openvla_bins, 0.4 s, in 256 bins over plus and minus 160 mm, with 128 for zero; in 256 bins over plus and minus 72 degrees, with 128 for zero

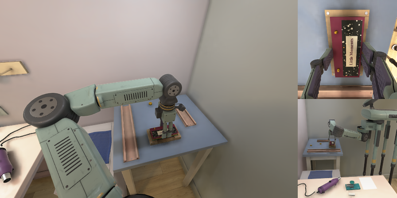R 76 149 545, 0 80 60, 23 58 -78, 58. Base. Camera 500, 0 -80 -60

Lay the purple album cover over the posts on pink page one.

128 128 128 128 128 128 155 128 128 128
